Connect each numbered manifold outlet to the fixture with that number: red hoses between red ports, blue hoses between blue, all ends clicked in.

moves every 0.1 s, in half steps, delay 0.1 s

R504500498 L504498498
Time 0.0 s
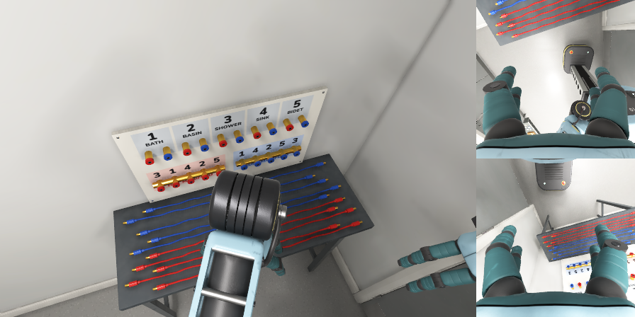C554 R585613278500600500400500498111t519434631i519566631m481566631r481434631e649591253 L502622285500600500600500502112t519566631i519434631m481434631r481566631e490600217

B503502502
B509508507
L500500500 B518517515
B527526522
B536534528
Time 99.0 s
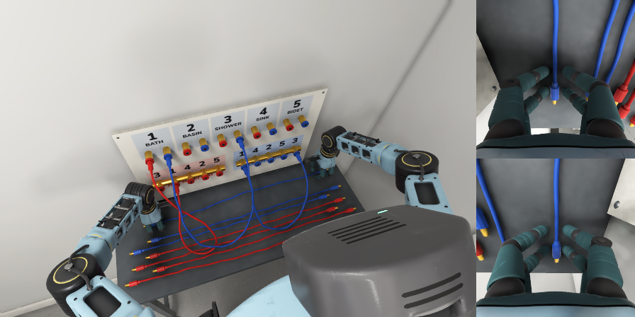C554 R584737405500600500468500595019t519482631i519517631m481518631r481483631e613645345 L427737349500600500529500404018t519517631i519483631m481482631r481517631e420650280

Rt500506500i500495500m500494500r500506500 Lt500495500i500505500m500505500r500496500
Rt500506500i500495500m500494500r500506500 Lt500495500i500505500m500505500r500496500
Rt500506500i500495500m500499500r500501500 Lt500495500i500505500m500505500
Rt500506500i500495500 Lt500495500i500505500m500500499r500501500
Rt500506500i500495500r500501499 L501508498500500500500t500495500i500505500
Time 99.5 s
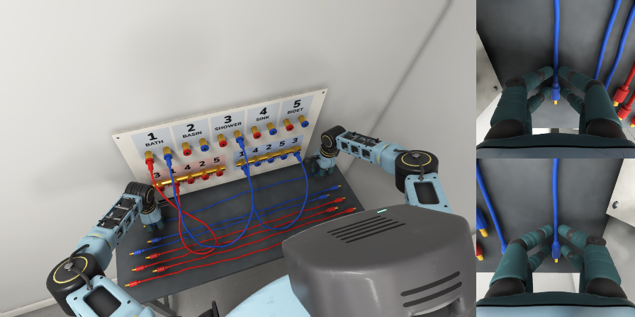C554 R584737405500600500468500595004t519490632i519511631m481515632r481487632e613645345 L427737349500600500529500404005t519511631i519490631m481486631r481514631e420650280

Rt500506499i500494499 Lt500495500i500505500
Rt500507499i500493499 Lt500494500i500506500
R500512500t500510496i500486494m500486495r500514495 L500510500t500495498i500507497m500505499r500494498
Rt500518490i500474485m500474487r500526487 Lt500486493i500521490m500519493r500480492
Rt500525484i500464475m500464478r500535478 Lt500478487i500532479m500530484r500469483
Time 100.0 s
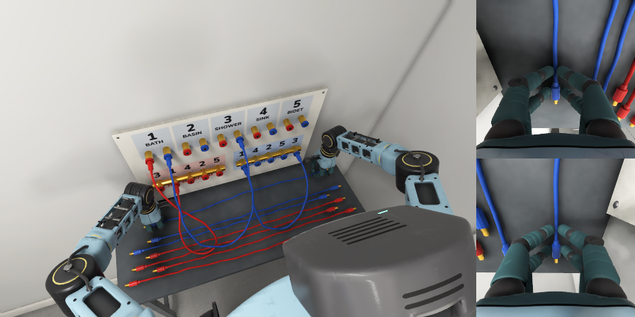C554 R584737405499600500468500595002t519492632i519511632m481514631r481489631e613645345 L427737349501600500529500404003t519509632i519490632m481487630r481513630e420650280

R500506500 L500504500t500475485i500536476m500532481r500467480
R499492497 L499490497i500535476
R499476489 L498476493
R496460473 L497460484
R495450456 L496450472
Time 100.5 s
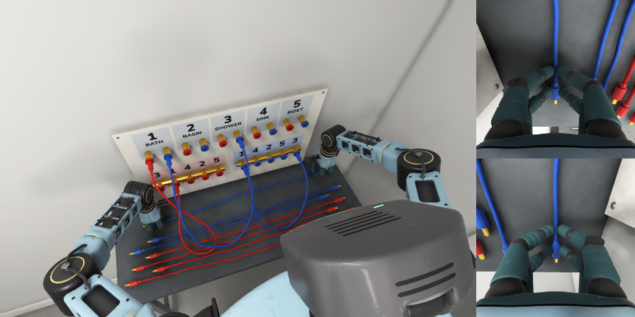C554 R583735405500600500468500595002t519492632i519510632m481513631r481489631e614644345 L426735349500600500529500404002t519509632i519490632m481488630r481512630e419649279

R495450448 L494452465
R495462456 L495462471
R498478474
L499492496
hold
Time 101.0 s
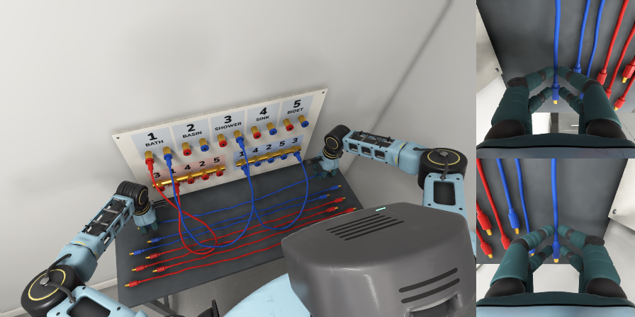C554 R582727397500600501468500595002t519492632i519510632m481513631r481489631e623638342 L425727344500600500529500404002t519509632i519490632m481488630r481512630e414645273

hold
hold
hold
hold
L499500497
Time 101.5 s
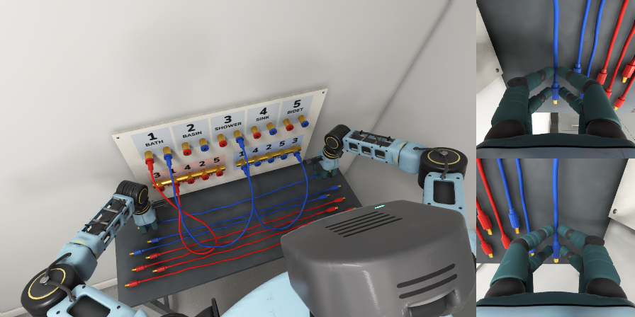C554 R583727397500600500468500595002t519492632i519510632m481513631r481489631e624638342 L425727344500600500529500404002t519509632i519490632m481488630r481512630e414645273

hold
hold
hold
L501498496
R502498494 L502498492
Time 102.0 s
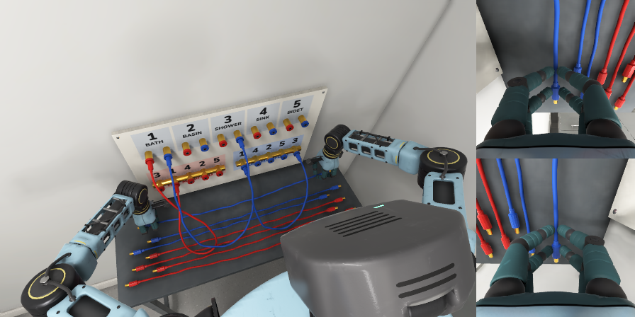C554 R582727397500600500468500595002t519492632i519510632m481513631r481489631e624638342 L425727344500600500529500404002t519509632i519490632m481488630r481512630e414645273

R507496477 L508496475
R515492452 L515492454500502500500
R526486418500498500500e558478464 L527486422500504500500
R534480391500494500500e573472448 L535482398500506500500
R538480374499492502500 L542480381500508500500
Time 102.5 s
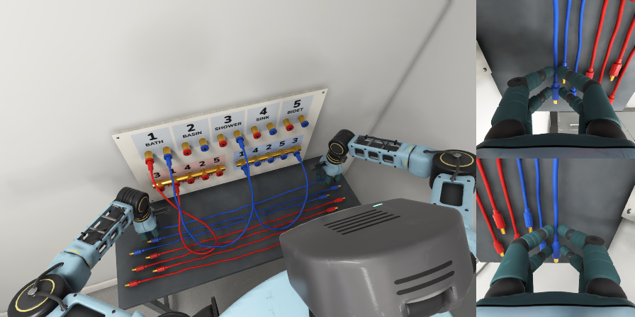C554 R585726389500600500467500594002t519492632i519510632m481513631r481489631e629637338 L428726336500600500528500404002t519509632i519490632m481488630r481512630e412643267

R540482368499488502500 L544482375500512500500
R540486366497484501500 L544486375498516499500
R539486365498482499500 L546488376498520499500
R537484365498478499500 L547482378498522499500
R528474372498472499500 L549472385499528497500
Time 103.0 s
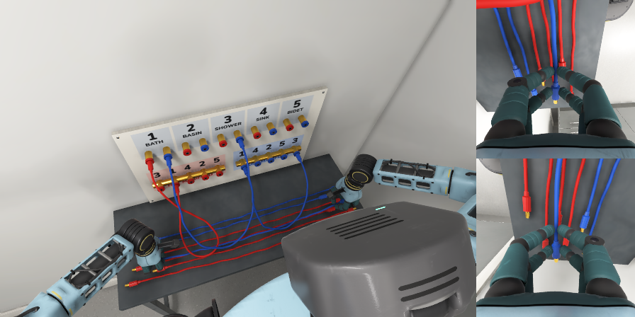C554 R593722361500600501458499591002t519492632i519510632m481513631r481489631e646632321 L437723310499600501517501402002t519509632i519490632m481489630r481512630e408637248

R511456401498464499500 L549448417499534497500
R488438431498458499500 L548428454497542497500
R470426468498454499500i500465476 L542412494493546496500
R459420491498454499500 L537408522491548495500
R452416506498452499500 L533402534489548494500
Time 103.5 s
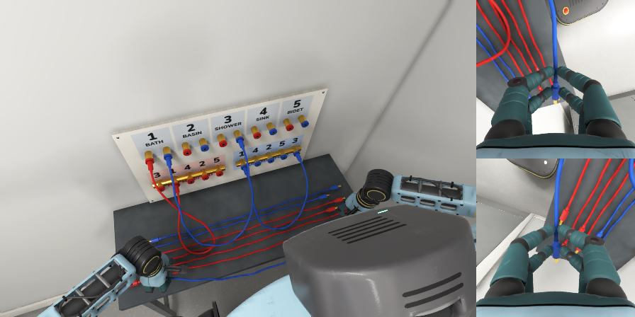C554 R593711344500600501434499575002t519492632i519510632m481513631r481489631e654629307 L447709297501600499490500400002t519509632i519490632m481489630r481512630e409630235

R449416509498452499500 L534400538491546495500
R447416508498452499500 L537398537495546496500e492498558
R444420503497452501500 L540402538501546498500
R437428499498452499500 L544406541506546502500
R428440496500452500500 L549416545510544503500
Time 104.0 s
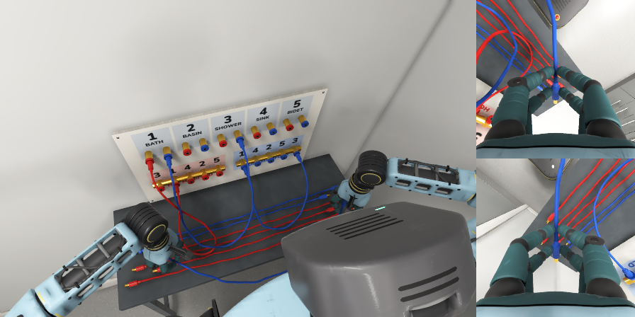C554 R582694346500600500412500548002t519492632i519510632m481513631r481489631e651628313 L454688305502600496457497410002t519509632i519490632m481489630r481512630e407630245

R417456490500452500500 L558424550508542502500
R407470483499452502500 L562434555506538500500
R398482476499452502500 L567442559503536499500
R391490472499452502500 L571448560503534499500
R388496471499452502500e394480590 L576452560500534500500e537488615
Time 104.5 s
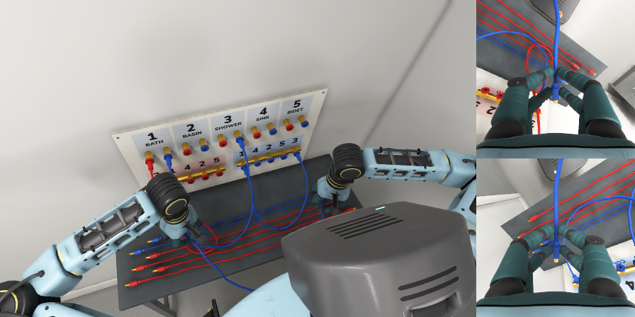C554 R563686343500600500401500514002t519492632i519510632m481513631r481489631e640627330 L467674317500600500433500426002t519509632i519490632m481488630r481512630e409629265

R385502472499454502500e386476581 L575454562500534500500e545482609
R386512489499454502500 L571454569500534500500
R392524510499458502500 L562456574503534499500
R410538545499466502500 L543462575503530499500
R431552572499476502500 L526470571503526499500
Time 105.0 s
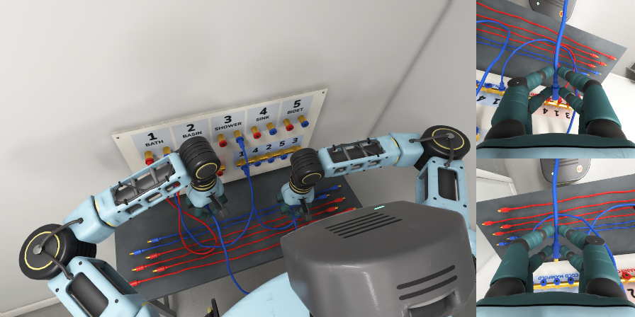C554 R538688342501600500402501481002t519492632i519510632m481513631r481489631e616625347 L482664332500600499416499445002t519509632i519490632m481488630r481512630e419626288

R452560592501486503500 L511478564501520498500e529480534
R463562597501490503500 L502482559501518498500e524468524
R470556600 L495484555502516501500
R472546596504496501500 L493484550502514501500
R476534589504498501500e458514506 L491484541502512501500
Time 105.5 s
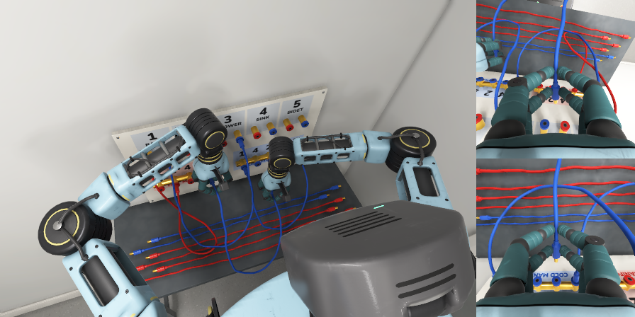C554 R528700361500600499404500471002t519492632i519510632m481513631r481489631e603631351 L483659346500600499409500458002t519509632i519490632m481488630r481512630e426621297

R477522579e461508504 L490486532503510499500
R483512562e465506504 L491488522503508499500
R490508545504500501500e479504502 L493492515502506501500
L498494508
R501500511
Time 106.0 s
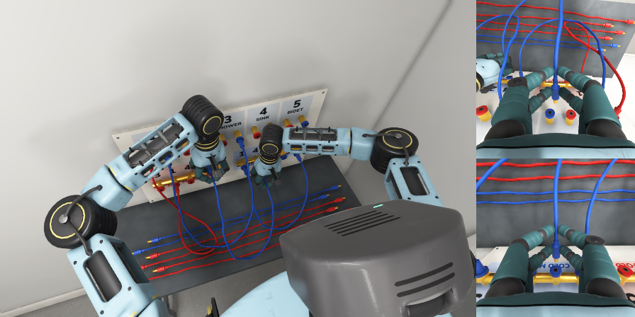C554 R524704375500600500405500470002t519492632i519510632m481513631r481489631e595633352 L482657352500600500407500464002t519509632i519490632m481488630r481512630e429619299

hold
hold
R501500498
hold
hold
hold
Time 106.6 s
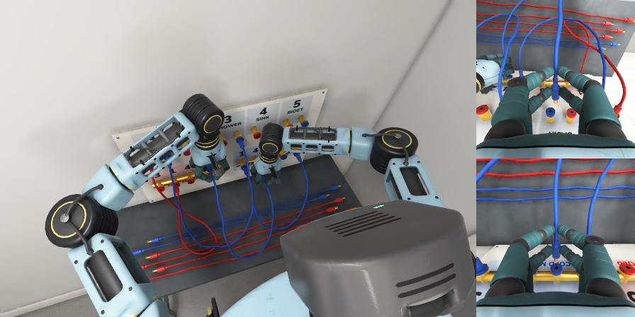C554 R524704376500600501405500470002t519492632i519510632m481513631r481489631e595633352 L482657353500600500406500465002t519509632i519490632m481488630r481512630e429619299

R501500498
hold
hold
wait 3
R498496506
R496494513
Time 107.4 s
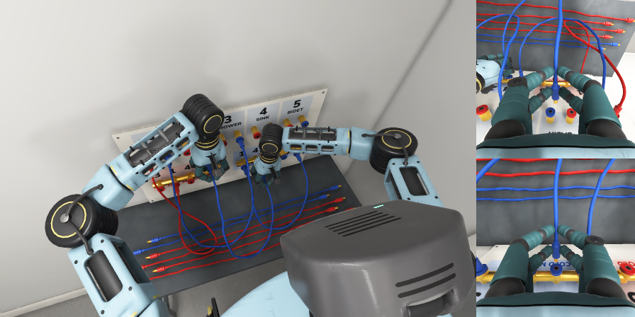C554 R524704376500600501405500470002t519492632i519510632m481513631r481489631e595633352 L482657353500600500407500465002t519509632i519490632m481488630r481512630e429619299

R494496519
R493498521
R493498521
R494498519
R496498511
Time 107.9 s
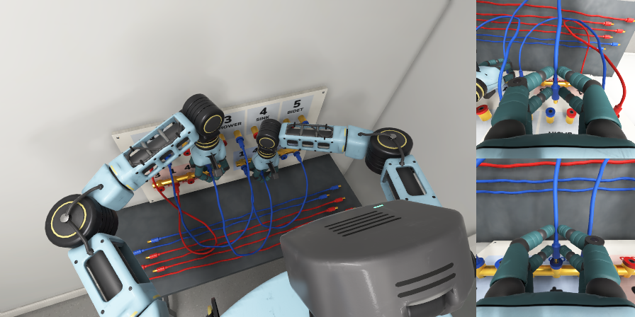C554 R522704381500600501405500470002t519492632i519510632m481513631r481489631e592633352 L482657353500600500407500465002t519509632i519490632m481488630r481512630e429619299

hold
hold
L500500500
hold
hold
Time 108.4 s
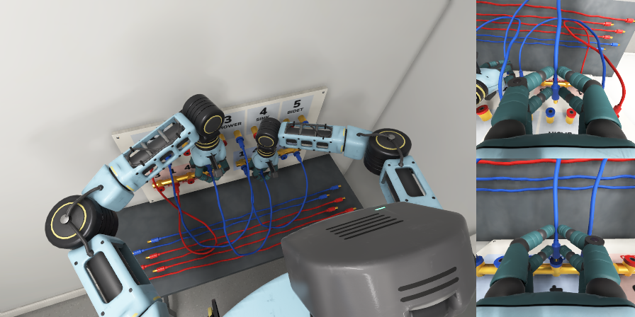C554 R522704382500600501405500469002t519492632i519510632m481513631r481489631e591633352 L482657352500600500407500465002t519509632i519490632m481488630r481512630e430619299

R496500513t500529482i500460471m500462473r500538473
R492502525t500534475i500454459m500455462r500544462
R489506534t500535474i500453458m500454461r500545461
R490508537i500453457r500545460
R490506537m500455461
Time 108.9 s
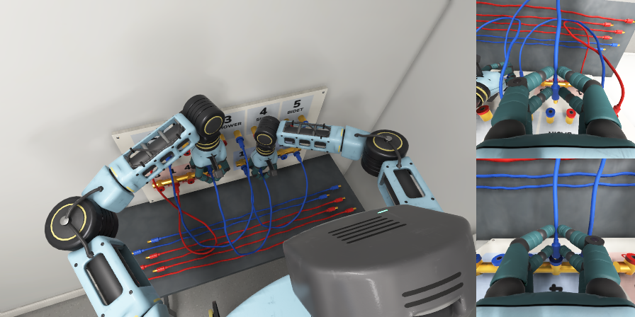C554 R521704383500600500405500470002t519492632i519510632m481512631r481489631e589634352 L482656351500600500406500465002t519509632i519490632m481488630r481512630e429619299

R492504533
R497504516
R501502504
R504500495
R506498489
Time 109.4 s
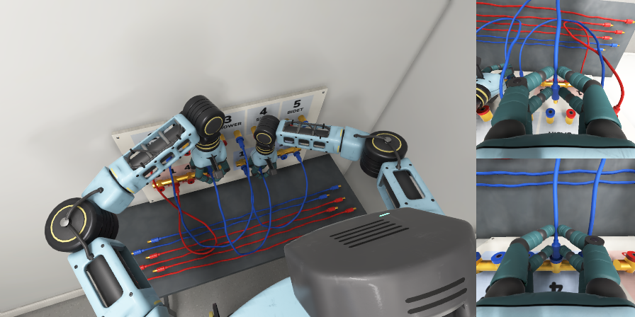C554 R521704384500600501405500469002t519492632i519510632m481512631r481489631e588634352 L482657352500600500407500465002t519509632i519490632m481488630r481512630e430619299

R504498489
hold
hold
hold
hold
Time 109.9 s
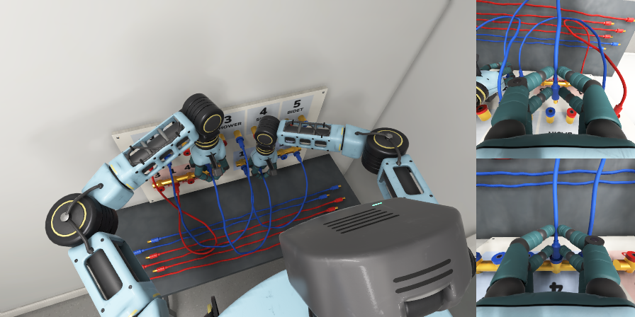C554 R521704384500600501405500470002t519492632i519510632m481512631r481489631e591634352 L481657353500600500406500465002t519509632i519490632m481488630r481512630e429619299

hold
R502498492498500499500t500533476i500455460m500456464r500543463
R502498494t500520487i500469479m500470481r500530481
Rt500498497i500496495m500495496r500504496
R505498491t500487499i500512499m500509500r500489500
R510492474t500486500i500514500m500511500r500488500e510488501
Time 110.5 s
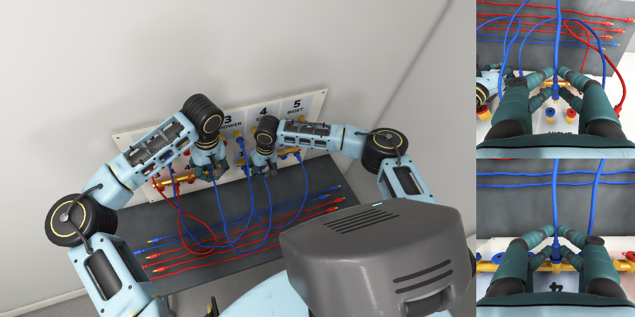C554 R521704384500600500405500470003t519491631i519510631m481513631r481489631e590634352 L482657353500600500406500465002t519509632i519491632m481488630r481512630e429619299

R517482453t500486501i500515501m500511501r500488501e527484500
R524472426t500495501i500507501m500506501r500494501
R532466405m500501500r500499500
R538458388498502499500t500502500i500499500r500501500
R538448380498504499500i500499500
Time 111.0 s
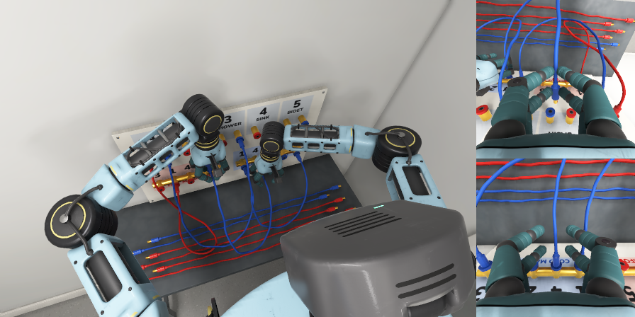C554 R525700373500600501405500470030t519477631i519523631m481523631r481477631e597631352 L482657352500600500407500465002t519509632i519491632m481488630r481512630e429619299

R539438378498506499500e551470491
R540432380498508499500 L503498499
R551432386498510499500 L514500502501500496500
R565436401496512499500 L532500510502502492500
R591450437496514499500 L566504525505502485500
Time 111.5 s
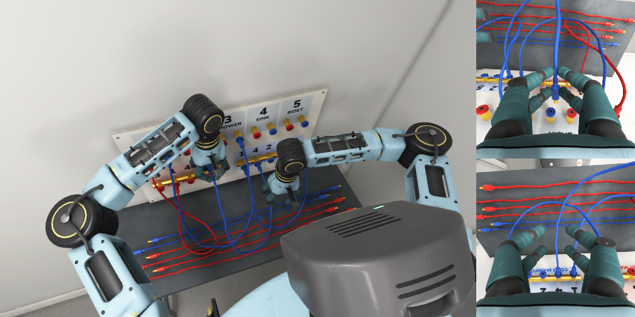C554 R533688348499600501403499474028t519478631i519522631m481523631r481478631e610625349 L482657353500600500407500464002t519509632i519491632m481488630r481512630e430619300

R612468477498516499500 L597506539509504478500
R625484510498518499500 L619508548510504474500
R628494528499518497500 L629508549512504470500e563514545
R628498534499518497500 L629506549512504470500e566514542
R625500535499518497500 L627508549512504468500e568516538
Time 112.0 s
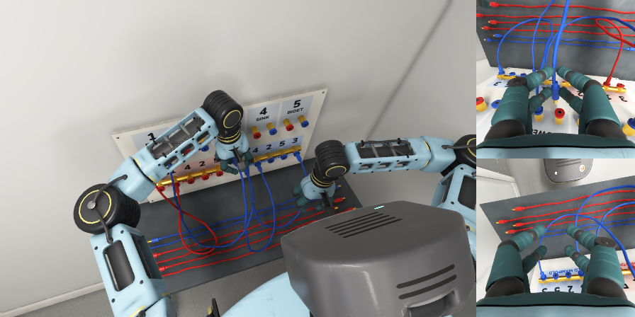C554 R555681343499600500401499485028t519478631i519522631m481522631r481478631e632624337 L502658361515599505407516467002t519509632i519491632m481488630r481512630e439622307

R623500535499518497500 L623508549512504468500
R621500536501518498500 L618508550513504471500
R613498534501516498500 L593512551511504478500
R600498530501514498500 L562516549511502487500
R575498522501512498500 L531516541
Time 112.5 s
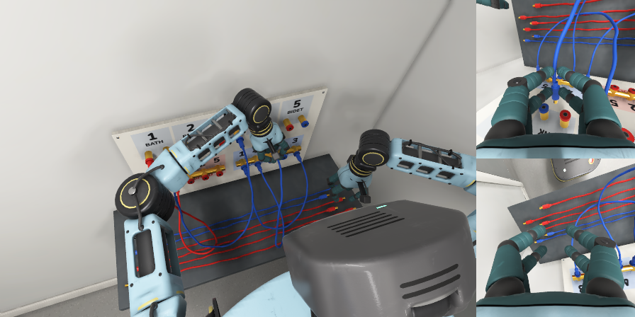C554 R584681352499600500400499499028t519478631i519522631m481522631r481478631e651626312 L530660373536593511412538472002t519509632i519491632m481488630r481512630e457626315

R550498514 L512514529506500495500
R525498506 L501508515
R510498501501502498500
hold
L499498497502500501500
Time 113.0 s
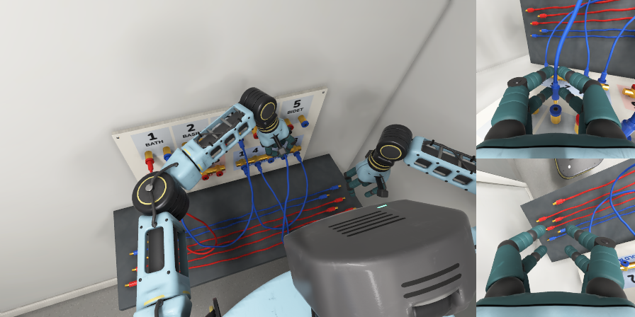C554 R592681354499600500400499503028t519478631i519522631m481522631r481478631e653626307 L533663379539591513413541473002t519509632i519491632m481488630r481512630e460627316

hold
hold
hold
R497498497
R495498496 L497498497
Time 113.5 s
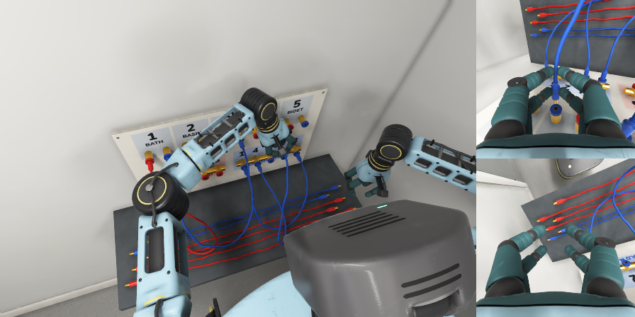C554 R593681354499600500400499504028t519478631i519522631m481522631r481478631e653626307 L533663379538591514412541474002t519509632i519491632m481488630r481512630e460627316

hold
hold
R499498497
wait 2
L496500507
L492500518502498501500
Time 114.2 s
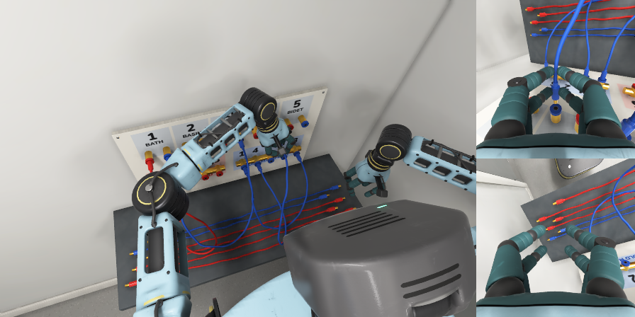C554 R592681354499600500400499504028t519478631i519522631m481522631r481478631e653626308 L533663379538591514412541474002t519509632i519491632m481488630r481512630e460627316

L489500528
L487500529
L490498520
L493498508
hold
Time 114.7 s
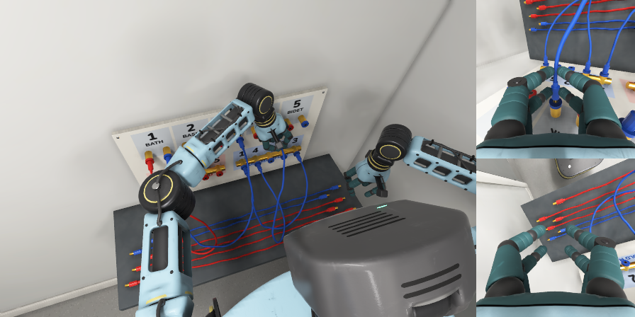C554 R592681354499600500400499504028t519478631i519522631m481522631r481478631e653626308 L531663384538591515413541473002t519509632i519491632m481488630r481512630e463627317

hold
hold
L494502513
L488504524t500467477i500544462m500541468r500459468
L485506533t500465475i500546458m500543464r500457464
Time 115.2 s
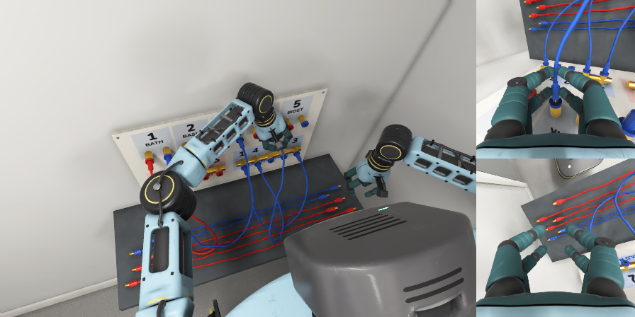C554 R592681354499600500400499504028t519478631i519522631m481522631r481478631e653626308 L531663385538591515413541473002t519509632i519491632m481488630r481512630e464627317

L485508535t500465474i500546457m500543463r500457463
L485508533
L488506525r500457463
L491506514
L495504503
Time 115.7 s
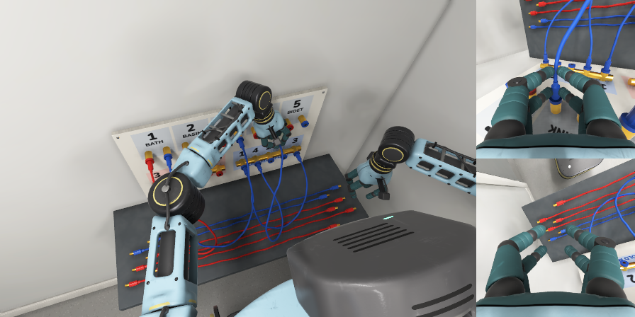C554 R593680352499600501400499504028t519478631i519522631m481522631r481478631e653626308 L530663387538591515412541474002t519509632i519491632m481489630r481511630e468626317

L498502493
L500500487
L500500487
hold
hold
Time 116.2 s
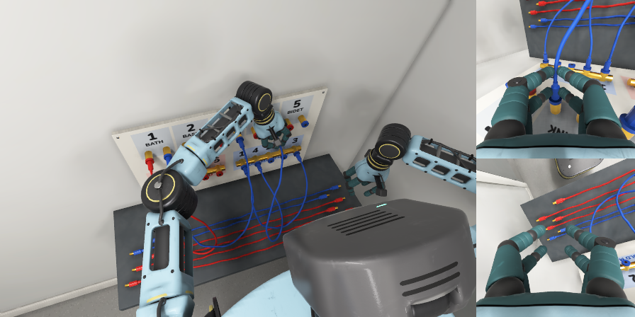C554 R592681355500600500400500504028t519478631i519522631m481522631r481478631e653626308 L530663387538591515413541473002t519509632i519491632m481489630r481511630e464627317

hold
hold
L501498492i500546458m500543464r500457464
L500498494t500475483i500536472m500534476r500466476
Lt500495495i500511492m500511494r500489494
L499496491t500511499i500490499m500492501r500508501e500492500
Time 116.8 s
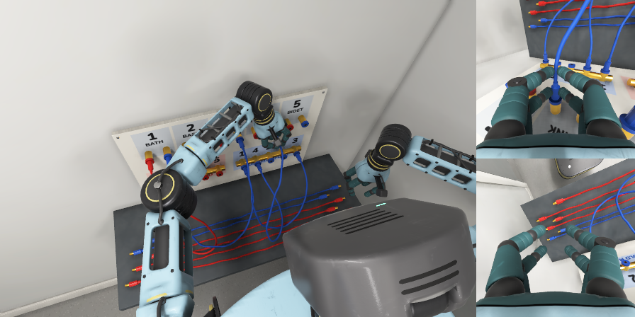C554 R592681355500600500400500504028t519478631i519522631m481522631r481478631e653626308 L530663387538591515413541473002t519510631i519491631m481489630r481511630e464627317

L495482477t500513500i500486500m500489501r500511501
R501500496500504500500 L492466458497496501500t500514501i500483501m500488501r500512501
R503502497500510500500 L491458430493486508500t500507501i500490501m500492501r500508501
R504504499500518500500 L490462405489476515500t500501500i500497500m500497500r500503500
R506506500501524498500 L481472387485468520500i500501500
